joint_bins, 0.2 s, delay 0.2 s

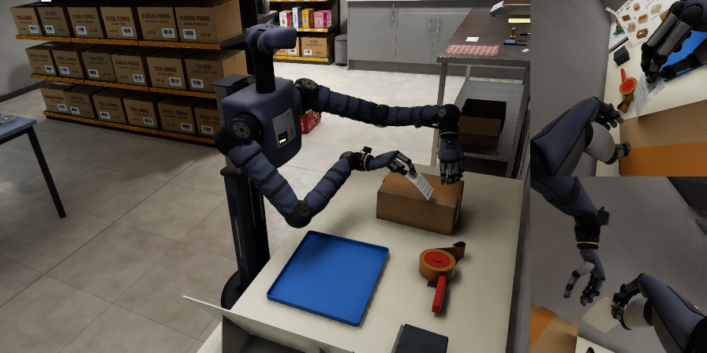R joints 43 1 -77 99 128 82 -102, 552 117 996, 86 6 -50, 50 0 87, 0, tips 15 43 123, 24 54 124, 6 54 124, -10 43 56, -22 42 50. L joints 63 34 -43 70 82 -79 -42, 646 195 962, 3 -2 -100, -42 91 -3, 35, tips 15 -22 124, 21 -71 126, 4 -72 125, -13 -73 122, -27 -74 109. Torso joints 680. Base. Camera 979 -1222 1786, -54 68 -49, 81 58 -9

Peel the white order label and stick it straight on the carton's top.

131 125 124 125 131 131 131 0 128 128 128 128 128 128 128 128 128 128 128 128 128 128 128 128 127 128 127 127 129 128 92 128 128 128 128 128 128 128 128 128 128 128 128 128 128 128 129 128 128 128
